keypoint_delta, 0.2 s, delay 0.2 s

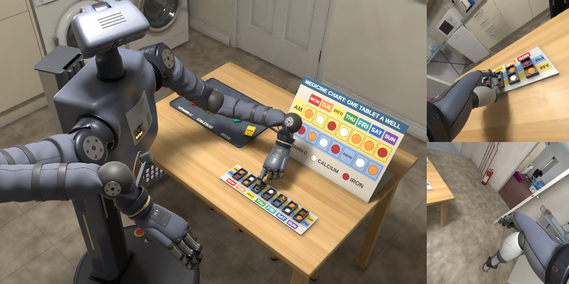R -90 846 594, 0 100 0, 95 0 -33, 96, tips 15 -12 123, 21 106 124, 4 106 125, -13 107 122, -28 104 102. L 200 1217 1154, -3 100 -5, 51 6 86, 0, tips 32 -78 95, 28 -110 121, 5 -40 64, -10 -38 59, -22 -37 54. Base. Camera 1236, 0 67 74, 100 0 0

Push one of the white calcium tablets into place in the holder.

R500500500 L495503501500501501500501500t500500500i500501501m500500500r500500500l500500500 B500500500
